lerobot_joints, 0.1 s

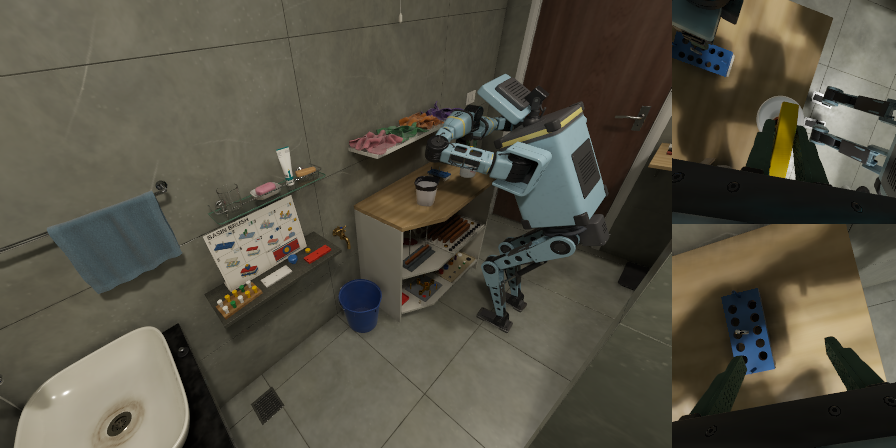R joints 116 33 -86 108 67 -87 77, 553 -124 117, 37 -1 -93, -4 -100 0, 88. L joints 128 24 -71 117 105 -91 12, 375 12 263, 2 -26 -96, -100 -8 0, 21. Torso joints 378. Base. Camera -303 1506 864, 67 -49 -56, -65 -75 -12
{"right_j1.pos": 116.2, "right_j2.pos": 33.2, "right_j3.pos": -86.2, "right_j4.pos": 107.7, "right_j5.pos": 67.1, "right_j6.pos": -87.5, "right_j7.pos": 76.6, "right_grip.pos": 80, "left_j1.pos": 128.4, "left_j2.pos": 23.8, "left_j3.pos": -70.9, "left_j4.pos": 117.0, "left_j5.pos": 105.3, "left_j6.pos": -91.1, "left_j7.pos": 11.7, "left_grip.pos": 19, "t1.pos": 378.4, "forward.pos": 0.0, "left.pos": 0.0, "turn_left.pos": 0.0}

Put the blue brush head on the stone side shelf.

{"right_j1.pos": 114.7, "right_j2.pos": 26.6, "right_j3.pos": -88.1, "right_j4.pos": 104.1, "right_j5.pos": 63.2, "right_j6.pos": -86.1, "right_j7.pos": 80.3, "right_grip.pos": 80, "left_j1.pos": 129.7, "left_j2.pos": 31.5, "left_j3.pos": -67.0, "left_j4.pos": 121.2, "left_j5.pos": 110.9, "left_j6.pos": -93.9, "left_j7.pos": 9.8, "left_grip.pos": 0, "t1.pos": 377.7, "forward.pos": 0.0, "left.pos": 0.1, "turn_left.pos": 0.0}
